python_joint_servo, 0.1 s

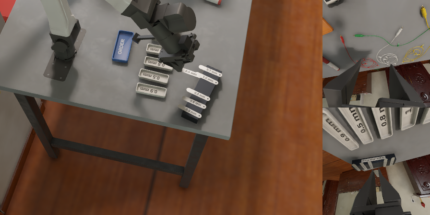R joints 1 -5 122 26 94 6, 416 -303 90, 60 -6 -80, 11 99 1, 12. L joints 1 -15 122 48 88 -24, 331 307 107, 42 -5 -91, 39 91 14, 75. Camera 484 -938 1138, -7 43 -90, 96 27 5
right.servo_j([0.010, -0.085, 2.121, 0.458, 1.634, 0.108])
right.gripper.move(0.012)
left.servo_j([0.015, -0.261, 2.128, 0.838, 1.530, -0.414])
left.gripper.move(0.075)

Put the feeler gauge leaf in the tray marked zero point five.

right.servo_j([-0.003, -0.222, 2.234, 0.543, 1.597, 0.058])
right.gripper.move(0.010)
